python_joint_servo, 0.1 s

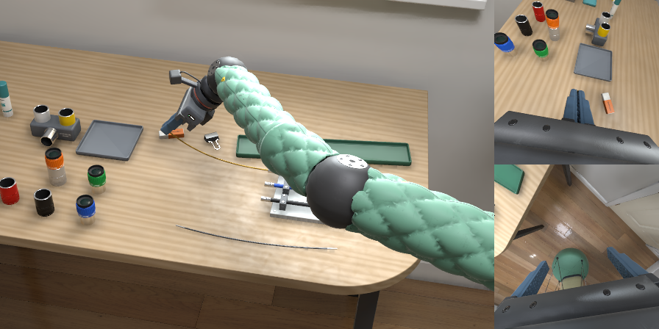R joints 96 58 -82 127 -80 99 -110, 600 -229 216, 0 0 -100, 0 -100 0, 110. L joints 96 26 -111 51 64 -63 75, 1160 373 109, 53 42 -74, 62 -78 0, 2. Torso joints 563. Camera 26 1165 1140, 57 -52 -64, -66 -75 2
right.servo_j([1.670, 1.008, -1.424, 2.219, -1.396, 1.719, -1.913])
right.gripper.move(0.110)
left.servo_j([1.679, 0.450, -1.931, 0.891, 1.122, -1.097, 1.314])
left.gripper.move(0.002)
torso.move(0.563)

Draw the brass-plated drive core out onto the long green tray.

left.servo_j([1.695, 0.429, -1.967, 0.840, 0.999, -1.035, 1.368])
left.gripper.move(0.000)
